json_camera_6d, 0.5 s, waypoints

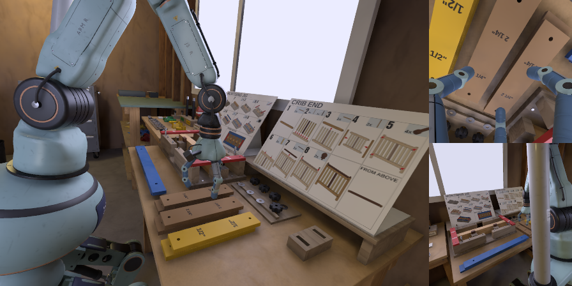R -25 124 572, -8 96 28, -46 -29 84, 88, tips 0 -52 147, 45 26 146, -45 26 146. Base. Camera 340, 8 -96 -28
{"arm": {"position": [-0.025, 0.124, 0.572], "rotation": [-0.886, 0.057, -0.461, -0.457, -0.287, 0.842], "gripper": 0.088, "thumb": [0.000, -0.052, 0.147], "index": [0.045, 0.026, 0.146], "middle": [-0.045, 0.026, 0.146]}, "base": [0.000, 0.000, 0.000]}

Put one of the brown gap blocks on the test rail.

{"arm": {"position": [-0.033, 0.157, 0.550], "rotation": [-0.886, 0.058, -0.460, -0.456, -0.287, 0.842], "gripper": 0.089, "thumb": [0.000, -0.052, 0.146], "index": [0.045, 0.026, 0.146], "middle": [-0.045, 0.026, 0.146]}, "base": [0.000, 0.000, 0.000]}
